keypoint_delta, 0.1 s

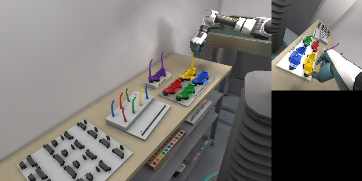R 361 551 1172, -6 100 -4, -72 -7 -69, 14, tips 15 27 125, 15 67 126, 6 44 73, -10 40 66, -22 39 59. Base. Camera 697, -5 56 82, 100 9 0

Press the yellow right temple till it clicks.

R501513501500499496506500502t500500500i500500500m499500502r500500500l500500500 B500500500
